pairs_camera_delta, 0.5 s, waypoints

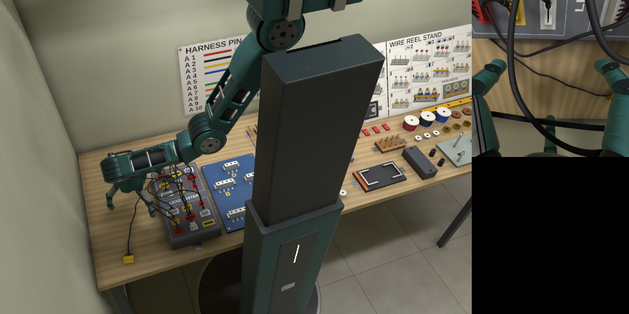R -321 137 1313, -5 67 74, -15 73 -67, 138, tips 0 -80 151, 69 40 151, -63 36 153. Base. Camera 1924, 2 -67 -75

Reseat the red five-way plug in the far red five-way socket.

position x=+2 y=-10 z=-9 rotation rx=+0.7 ry=+0.8 rz=-0.9 grip=-32 thumb thumb_x=+0 thumb_y=+18 thumb_z=+3 index index_x=-18 index_y=-11 index_z=+4 middle middle_x=+17 middle_y=-9 middle_z=+2
